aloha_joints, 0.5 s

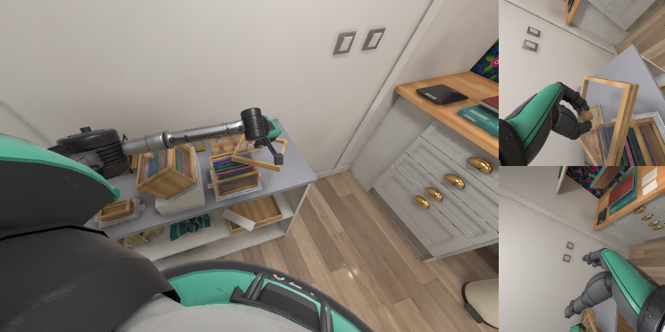R joints -2 40 48 122 -93 70 -97, 418 -383 556, 52 86 3, 82 -48 -32, 96, tips 15 -12 123, 21 106 124, 4 106 125, -13 107 122, -28 104 102. L joints 47 44 -65 106 21 -68 24, 524 162 201, 22 39 -89, -87 49 -1, 16, tips 15 -25 124, 24 -57 126, 7 -55 125, -10 -42 56, -22 -42 51. Torso joints 449. Base. Head 22 51. Camera 71 28 662, 58 23 -78, 37 -93 0
[0.821, 0.763, -1.127, 1.854, 0.361, -1.194, 0.419, 0.17, 0.015, -0.025, 0.124, 0.024, -0.057, 0.126, 0.007, -0.055, 0.125, -0.010, -0.042, 0.056, -0.022, -0.042, 0.051, -0.035, 0.690, 0.838, 2.133, -1.619, 1.214, -1.699, 1.00, 0.015, -0.012, 0.123, 0.021, 0.106, 0.124, 0.004, 0.106, 0.125, -0.013, 0.107, 0.122, -0.028, 0.104, 0.102, 0.449, 0.000, 0.000, 0.000, 0.382, 0.899]

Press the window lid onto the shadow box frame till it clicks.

[0.742, 0.824, -1.077, 1.955, 0.251, -1.572, 0.814, 0.02, 0.016, -0.037, 0.122, 0.023, -0.049, 0.123, 0.006, -0.051, 0.123, -0.011, -0.043, 0.056, -0.021, -0.042, 0.051, -0.037, 0.688, 0.838, 2.133, -1.620, 1.213, -1.701, 1.00, 0.015, -0.012, 0.123, 0.021, 0.106, 0.124, 0.004, 0.106, 0.125, -0.013, 0.107, 0.122, -0.028, 0.104, 0.102, 0.449, 0.000, 0.000, 0.000, 0.382, 0.898]
